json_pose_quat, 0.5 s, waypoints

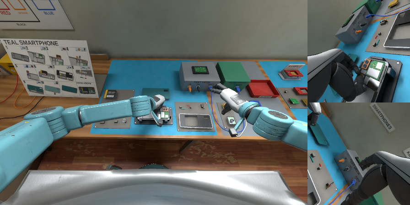R 434 -294 127, 44 -6 -90, 85 36 39, 96, tips 15 -12 123, 21 106 124, 4 106 125. L 436 -24 37, 4 -3 -100, -85 53 -5, 0, tips 17 -35 106, 18 -57 108, 6 -43 67. Base. Head 0 58. Camera 138 0 586, 53 0 -85, 0 -100 0
{"right": {"position": [0.434, -0.294, 0.127], "rotation": [0.200, 0.558, 0.799, 0.103], "gripper": 0.096, "thumb": [0.015, -0.012, 0.123], "index": [0.021, 0.106, 0.124], "middle": [0.004, 0.106, 0.125]}, "left": {"position": [0.436, -0.024, 0.037], "rotation": [0.013, -0.486, 0.874, -0.022], "gripper": 0.000, "thumb": [0.017, -0.035, 0.106], "index": [0.018, -0.057, 0.108], "middle": [0.006, -0.043, 0.067]}, "base": [0.000, 0.000, 0.000], "head": [0.001, 1.013]}

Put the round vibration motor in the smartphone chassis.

{"right": {"rotation": [0.200, 0.558, 0.799, 0.104]}, "left": {"position": [0.437, -0.023, 0.035], "rotation": [0.012, -0.486, 0.873, -0.051], "thumb": [0.018, -0.037, 0.105], "index": [0.019, -0.055, 0.106], "middle": [0.006, -0.044, 0.067]}, "head": [0.002, 1.010]}
